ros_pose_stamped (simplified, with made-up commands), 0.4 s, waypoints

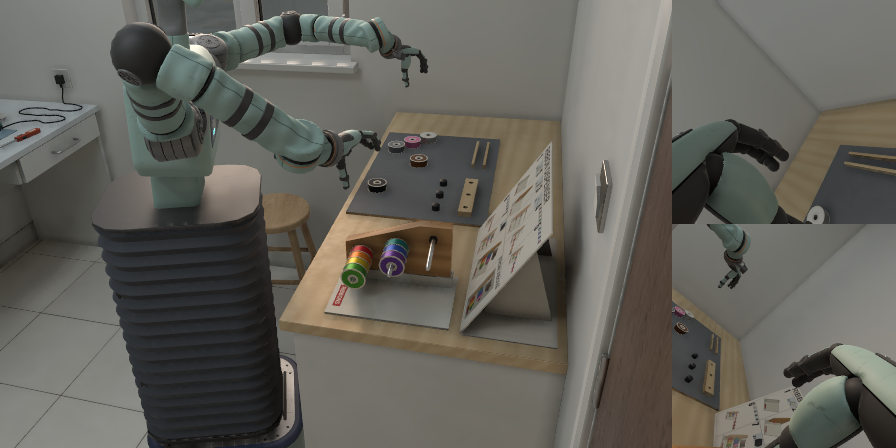R 397 -299 340, 35 35 -87, 61 61 50, 81, tips 13 -10 103, 18 89 104, 3 90 105. L 622 330 307, 25 13 -96, -74 -61 -27, 65, tips 13 -1 105, 18 -78 105, 3 -78 105. Base. Camera 294 -1428 875, 4 86 -51, 100 -7 -5
right_pose: {position: {x: 0.3974, y: -0.2990, z: 0.3405}, orientation: {x: 0.370, y: 0.892, z: 0.238, w: 0.099}}
right_gripper: {position: 0.0806}
right_thumb: {thumb_x: 0.0127, thumb_y: -0.0104, thumb_z: 0.1033}
right_index: {index_x: 0.0178, index_y: 0.0890, index_z: 0.1043}
right_middle: {middle_x: 0.0034, middle_y: 0.0897, middle_z: 0.1053}
left_pose: {position: {x: 0.6221, y: 0.3302, z: 0.3072}, orientation: {x: -0.894, y: 0.426, z: -0.086, w: 0.112}}
left_gripper: {position: 0.0647}
left_thumb: {thumb_x: 0.0130, thumb_y: -0.0009, thumb_z: 0.1047}
left_index: {index_x: 0.0179, index_y: -0.0782, index_z: 0.1052}
left_middle: {middle_x: 0.0033, middle_y: -0.0781, middle_z: 0.1054}
base: {forward: 0.0000, left: 0.0000, turn_left: 0.000}

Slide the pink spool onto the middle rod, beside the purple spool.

right_pose: {position: {x: 0.3972, y: -0.3008, z: 0.3401}, orientation: {x: 0.371, y: 0.892, z: 0.240, w: 0.098}}
right_thumb: {thumb_x: 0.0126, thumb_y: -0.0103, thumb_z: 0.1033}
right_middle: {middle_x: 0.0034, middle_y: 0.0896, middle_z: 0.1053}
left_pose: {position: {x: 0.6221, y: 0.3284, z: 0.3077}, orientation: {x: -0.894, y: 0.425, z: -0.084, w: 0.113}}
left_gripper: {position: 0.0652}
left_thumb: {thumb_x: 0.0131, thumb_y: -0.0013, thumb_z: 0.1046}
left_index: {index_x: 0.0178, index_y: -0.0781, index_z: 0.1052}
left_middle: {middle_x: 0.0033, middle_y: -0.0787, middle_z: 0.1054}
base: {forward: -0.0014, left: 0.0259, turn_left: 0.070}
